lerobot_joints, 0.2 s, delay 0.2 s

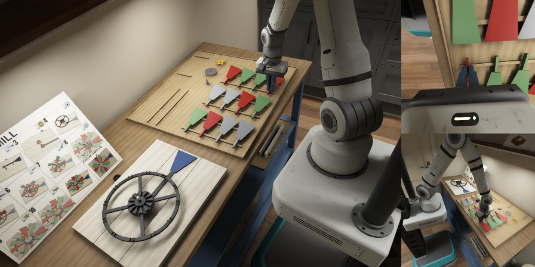R joints 36 28 124 0 27 46, 407 -253 33, 0 0 -100, 99 14 0, 5. Torso joints 512. Base. Camera -30 615 744, 51 -50 -70, -78 -61 -13
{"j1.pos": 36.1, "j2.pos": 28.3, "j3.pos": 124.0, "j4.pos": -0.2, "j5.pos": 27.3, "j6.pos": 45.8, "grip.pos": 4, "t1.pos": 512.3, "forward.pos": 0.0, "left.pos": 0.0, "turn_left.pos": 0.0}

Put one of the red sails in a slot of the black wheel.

{"j1.pos": 36.0, "j2.pos": 24.5, "j3.pos": 123.7, "j4.pos": 0.8, "j5.pos": 31.5, "j6.pos": 42.5, "grip.pos": 0, "t1.pos": 512.4, "forward.pos": 0.0, "left.pos": 0.0, "turn_left.pos": 0.0}
